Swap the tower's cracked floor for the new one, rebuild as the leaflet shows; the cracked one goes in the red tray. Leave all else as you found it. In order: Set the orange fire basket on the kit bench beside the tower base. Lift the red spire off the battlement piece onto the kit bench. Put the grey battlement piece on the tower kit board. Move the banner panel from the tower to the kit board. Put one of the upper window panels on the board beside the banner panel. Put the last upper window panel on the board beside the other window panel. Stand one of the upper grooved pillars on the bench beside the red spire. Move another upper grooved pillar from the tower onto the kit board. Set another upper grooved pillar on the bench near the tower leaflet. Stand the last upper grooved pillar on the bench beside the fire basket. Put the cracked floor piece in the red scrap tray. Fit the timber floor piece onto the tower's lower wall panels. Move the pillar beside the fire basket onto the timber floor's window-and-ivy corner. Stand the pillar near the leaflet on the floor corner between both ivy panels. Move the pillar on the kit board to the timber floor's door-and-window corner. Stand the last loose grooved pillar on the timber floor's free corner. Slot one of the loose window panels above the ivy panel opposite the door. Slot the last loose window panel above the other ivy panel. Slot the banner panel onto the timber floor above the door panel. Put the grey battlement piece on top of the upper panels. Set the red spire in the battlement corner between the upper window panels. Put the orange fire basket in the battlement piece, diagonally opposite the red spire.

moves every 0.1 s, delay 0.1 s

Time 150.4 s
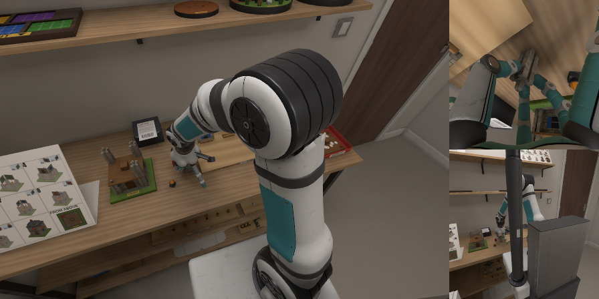C549 R461664373490595529406500467023t500480646i610464631m511516646r489516646l389464630e515535296 E482549

R495477497t500511495i494502505m496493496l506502505
R489468493t500510495i494502505m496492496r503492496l506502505
R479460488i494502504l506502504
R471454484i494502504m497492496l506502504
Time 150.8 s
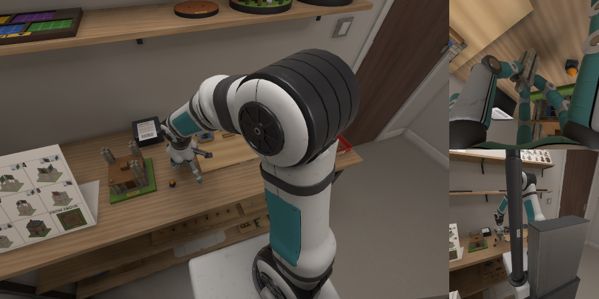C549 R457653371490595529406500467023t500481646i603466637m511517646r489516646l396466636e518533290 E482549

R465449482i494502504l506502504
R461448481i493502504l507502504
R459451479i493502504l507502504
R457456479i494502503l507502504
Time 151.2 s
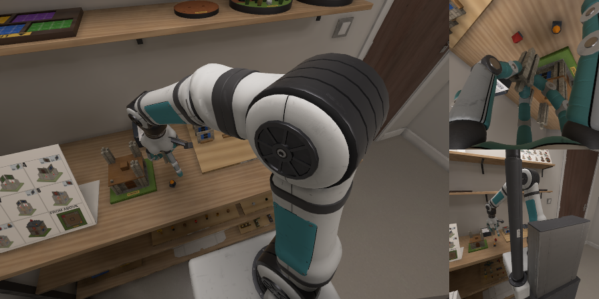C549 R441631363490595529406500467023t500481646i596469642m511516646r489516646l404469641e519532284 E482549

R457465480i494502503l506502503
R459477482
R463490484
R466500485
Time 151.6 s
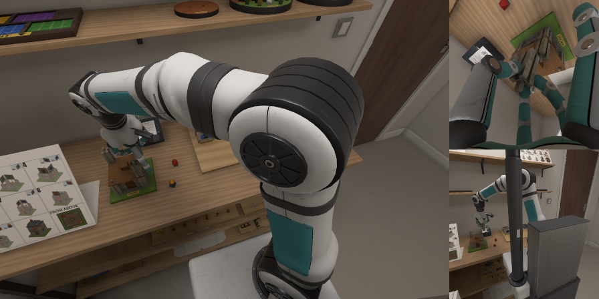C549 R423619355491595529406501467023t500481646i590471645m511516646r489516646l410471644e512533286 E482549

R466512486
R465524486
R467532488
R471535489
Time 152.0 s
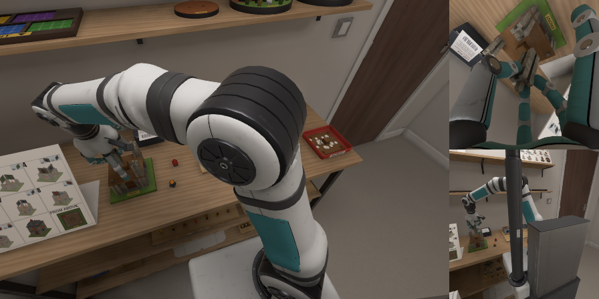C549 R407626349491595529406501467023t500481646i589471645m511516646r489516646l410471645e500538289 E482549

R479531492
R486523494
R493513496
Rm498491496r502492497
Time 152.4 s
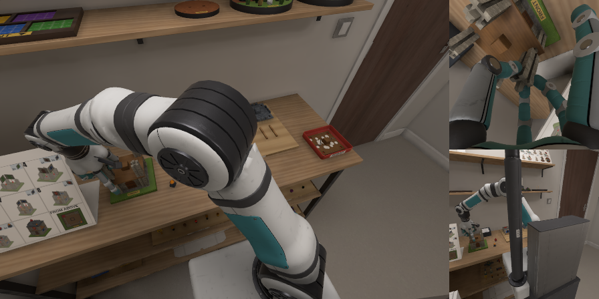C549 R398638346491595529406501467023t500481646i589471645m511516646r489516646l410471645e492542290 E482549

hold
hold
hold
hold
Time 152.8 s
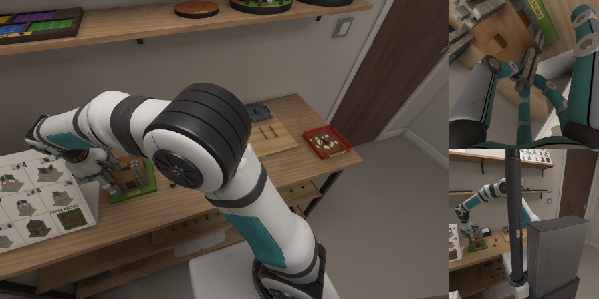C549 R398639346490595529406500467023t500481646i589471645m512516646r489516646l410471645e492542290 E482549

R502500499501499500500
R502501499
R502503499
R502504500
R502505500
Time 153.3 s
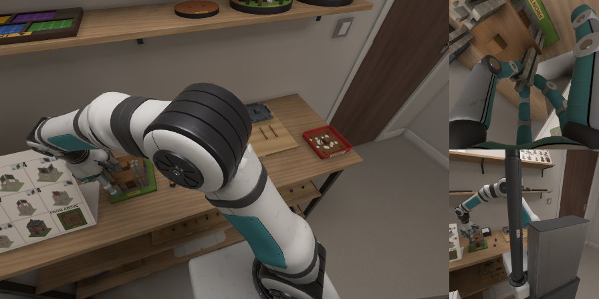C549 R398641346490595530406501466023t500481646i589471645m512516646r489516646l410471645e492542290 E482549

R501504499
R501504499
hold
Rr501491496
